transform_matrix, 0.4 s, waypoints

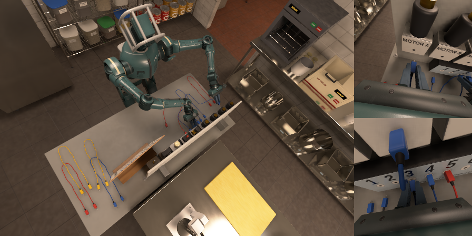R 627 90 69, 73 1 -68, 1 -100 -1, 13. L 598 332 170, 73 0 -68, 0 -100 0, 13. Base. Camera 775 -494 1267, -21 38 -90, 61 77 19
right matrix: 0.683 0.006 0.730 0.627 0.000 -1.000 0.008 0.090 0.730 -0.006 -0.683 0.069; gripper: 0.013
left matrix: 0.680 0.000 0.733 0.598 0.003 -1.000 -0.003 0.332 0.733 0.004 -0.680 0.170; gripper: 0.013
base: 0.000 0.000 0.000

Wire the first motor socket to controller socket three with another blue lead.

right matrix: 0.680 0.004 0.733 0.645 -0.002 -1.000 0.007 0.089 0.733 -0.006 -0.680 0.069; gripper: 0.000
left matrix: 0.681 -0.005 0.733 0.599 -0.001 -1.000 -0.006 0.333 0.733 0.003 -0.681 0.170; gripper: 0.000
base: 0.000 0.000 -0.001
